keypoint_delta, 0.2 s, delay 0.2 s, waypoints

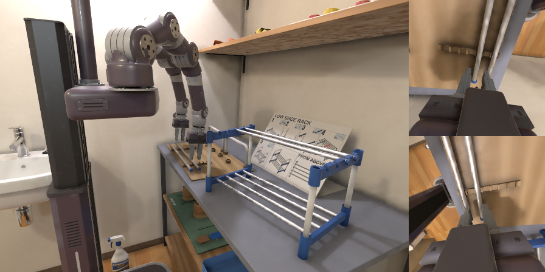R -39 376 1011, -9 99 -4, 93 10 35, 27. L -150 372 1325, -9 100 -3, -93 -10 -35, 27. Base. Camera 446, 0 26 97, 100 -2 0

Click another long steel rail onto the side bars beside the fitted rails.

R505515500500500500500500500 L495515500500500500500500500 B501500500
